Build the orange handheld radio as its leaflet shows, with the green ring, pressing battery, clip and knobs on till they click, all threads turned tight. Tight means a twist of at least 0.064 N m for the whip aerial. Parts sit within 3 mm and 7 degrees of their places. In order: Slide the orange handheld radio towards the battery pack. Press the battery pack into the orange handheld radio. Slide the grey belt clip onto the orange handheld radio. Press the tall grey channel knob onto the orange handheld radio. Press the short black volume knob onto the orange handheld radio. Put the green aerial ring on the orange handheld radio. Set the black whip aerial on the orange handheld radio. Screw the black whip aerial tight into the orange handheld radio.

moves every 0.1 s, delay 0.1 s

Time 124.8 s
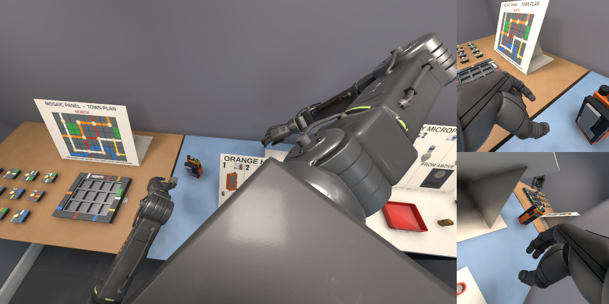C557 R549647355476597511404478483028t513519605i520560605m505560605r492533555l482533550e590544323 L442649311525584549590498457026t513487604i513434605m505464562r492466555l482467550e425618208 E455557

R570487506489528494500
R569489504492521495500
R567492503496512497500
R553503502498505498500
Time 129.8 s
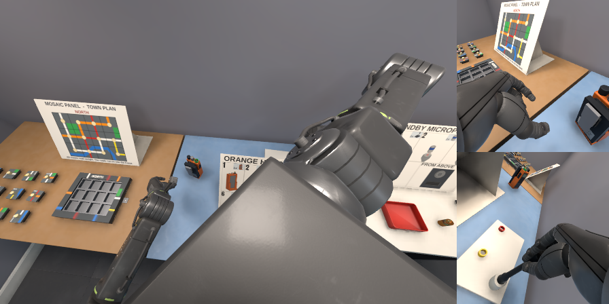C557 R590652358487599504404486524000t513532605i520543606m505546605r492534548l482534543e588552324 L441649311525584549590498457026t513487604i513434605m505464562r492466555l482467550e425618208 E455557

R500478498
R500477499
R500483499
hold
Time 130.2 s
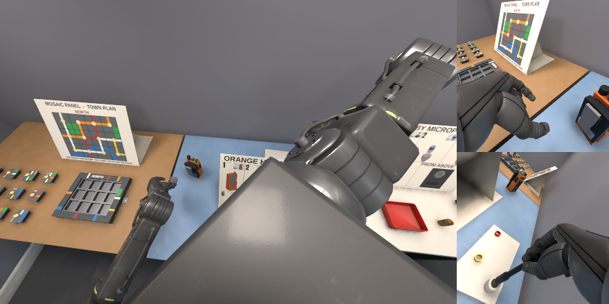C557 R590645358487599504404486524000t513532605i520543606m505546605r492535547l482535543e590545322 L441649311525584549590498457026t513487604i513434605m505464562r492466555l482467550e425619208 E455557

R500497498r500501500l500501499
hold
hold
Lt500501500i500499500m500500501
Lt500506501i501493501m499499510
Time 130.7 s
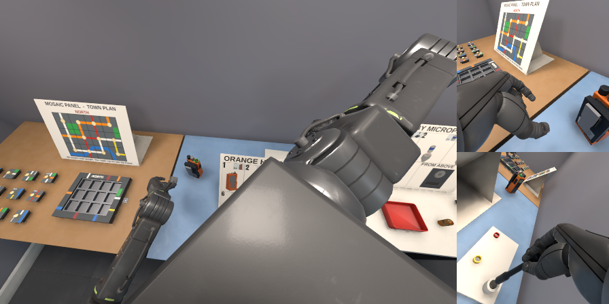C557 R590644358487599504404486524000t513532605i520543606m505546605r492536547l481536542e591544322 L441649311525584549590498457026t513487604i513434605m505464562r492466555l482467550e425618208 E455557

Lt499514501i503486501m499489529
Lt500519499i505481499m499463539
Lt500517498i505487499m501451531
Li504491498m501463513
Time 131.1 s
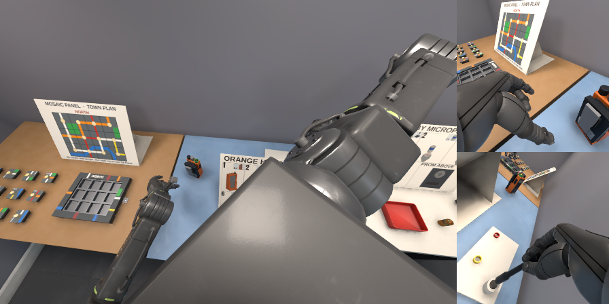C557 R590644358487599504404486524000t513532605i520543606m505546605r492536547l481536542e591544322 L441649311525584549590498457061t513503605i517417606m504442600r492466555l482467550e425618208 E455557

Lm501479501
hold
hold
Lm500498500
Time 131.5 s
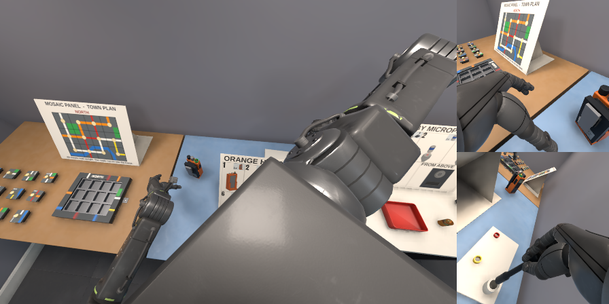C557 R590644358487599504404486524000t513532605i520543606m505546605r492536547l481536542e591544322 L441649311525584549590498457081t513510603i520413605m505411605r492466555l482467550e425618208 E455557

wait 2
R493484499 L504498501506494503500t500495501i500503500m500505500
R484469500501502500500e508470485 L509501504513487506500i500503500
R465464500505509500500 L517519509521483508500t500496501i500502500m500505500
R447470498510516500500 L523539513525485506500t500493501m500501500e549515506
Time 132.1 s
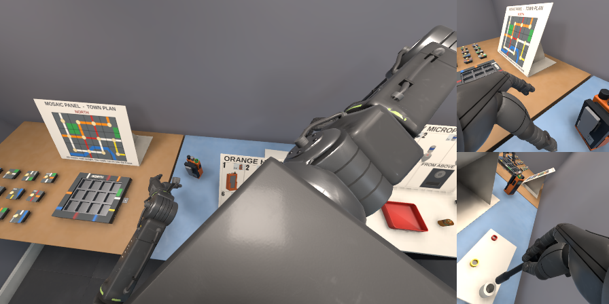C557 R587639358487599504404486524000t513532605i520543606m505546605r492536547l481536542e592539319 L442649312519581555593503463078t513507604i519418606m505414605r492466555l482467550e429620207 E455557

R433477495512519500500 L526549516524497498500t500499500i500496498m500501500e532508507
R427482492512517499500 L522548517519511490500t500498500m500502500
R424485489510511498500 L515535517511519485500t500503500i501494498m500501500
R424486487507504498500 L509521515505519485500i501495498
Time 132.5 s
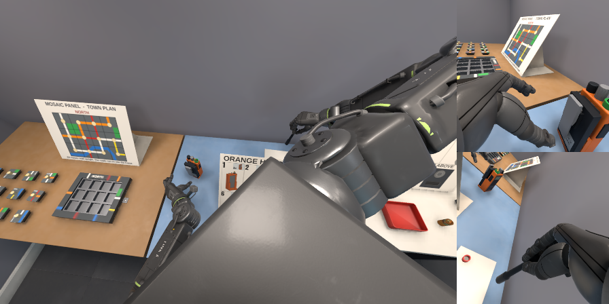C557 R566631358490598519410483541000t513532605i520543605m505546605r492536547l481536542e596527308 L450664319515563577595511472073t513503605i519419607m505416605r492466555l482467550e440624210 E455557

R424486486504496497500 L505508509501513490500
R425485486502490497500 L502502504
R427484486501483496500
R428483485499478496500
